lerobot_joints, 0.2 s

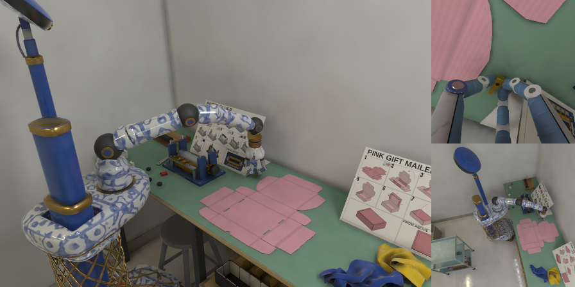R joints 49 68 19 50 -15 62 -116, 553 -400 31, 7 4 -100, 16 99 6, 9, tips 0 -23 146, 5 3 147, -7 4 147. Torso joints 518. Base. Camera -823 -1084 915, 76 49 -43, 52 -85 -6
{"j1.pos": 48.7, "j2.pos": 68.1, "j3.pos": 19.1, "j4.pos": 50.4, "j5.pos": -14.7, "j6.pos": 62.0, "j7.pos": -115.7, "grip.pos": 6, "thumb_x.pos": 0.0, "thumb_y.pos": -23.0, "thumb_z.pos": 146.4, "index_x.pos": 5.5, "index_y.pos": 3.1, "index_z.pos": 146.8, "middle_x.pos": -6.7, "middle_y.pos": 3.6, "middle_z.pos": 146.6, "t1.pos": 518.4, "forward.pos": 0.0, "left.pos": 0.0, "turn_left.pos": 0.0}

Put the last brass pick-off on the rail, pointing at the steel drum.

{"j1.pos": 48.9, "j2.pos": 65.0, "j3.pos": 19.5, "j4.pos": 50.1, "j5.pos": -14.3, "j6.pos": 65.3, "j7.pos": -115.7, "grip.pos": 0, "thumb_x.pos": 0.0, "thumb_y.pos": -17.0, "thumb_z.pos": 144.4, "index_x.pos": -2.2, "index_y.pos": -1.2, "index_z.pos": 142.6, "middle_x.pos": 1.2, "middle_y.pos": -0.5, "middle_z.pos": 142.5, "t1.pos": 518.5, "forward.pos": 0.0, "left.pos": 0.0, "turn_left.pos": 0.0}
